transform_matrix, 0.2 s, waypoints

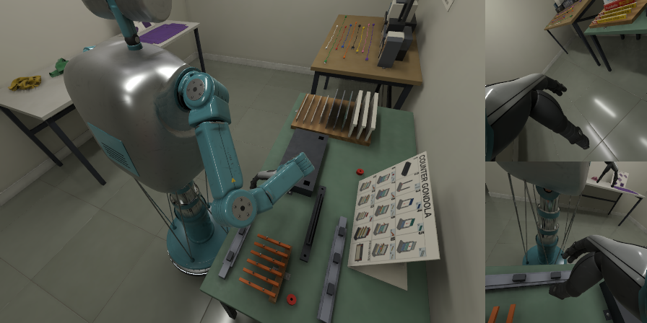R 89 -381 873, -44 5 -90, 34 93 -11, 62, tips 15 9 124, 24 85 126, 6 86 125. L 350 260 959, 0 0 -100, -100 0 0, 96, tips 15 12 123, 23 -106 124, 6 -106 125. Base. Camera -326 -624 1600, 54 41 -74, 56 -83 -5
right matrix: -0.834 0.336 -0.437 0.089 0.352 0.935 0.047 -0.381 0.424 -0.115 -0.898 0.873; gripper: 0.062; thumb: 0.015 0.009 0.124; index: 0.024 0.085 0.126; middle: 0.006 0.086 0.125
left matrix: 0.000 -1.000 0.000 0.350 -1.000 0.000 0.000 0.260 0.000 0.000 -1.000 0.959; gripper: 0.096; thumb: 0.015 0.012 0.123; index: 0.023 -0.106 0.124; middle: 0.006 -0.106 0.125
base: 0.000 0.000 0.000

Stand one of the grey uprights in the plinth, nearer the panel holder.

right matrix: -0.855 0.181 -0.486 0.052 0.204 0.979 0.005 -0.374 0.477 -0.094 -0.874 0.849; thumb: 0.015 0.008 0.124
